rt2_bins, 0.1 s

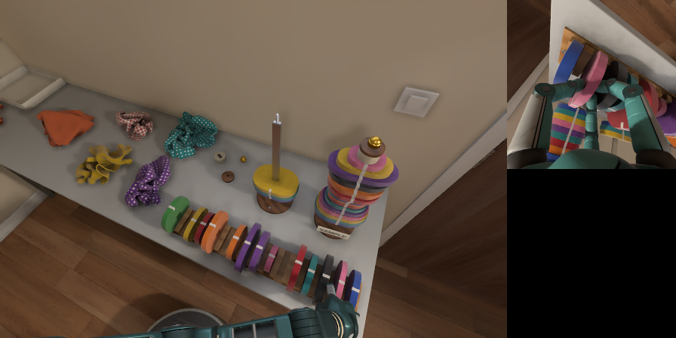R 389 -501 904, 49 -6 -87, 13 99 0, 16, tips 0 -21 152, 12 7 149, -12 7 150. Base. Camera 246 -358 1692, 53 22 -82, 30 -95 -6

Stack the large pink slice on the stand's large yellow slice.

0 127 129 137 128 126 128 254 128 128 128 128 128 128 128 128 128 128 128 128
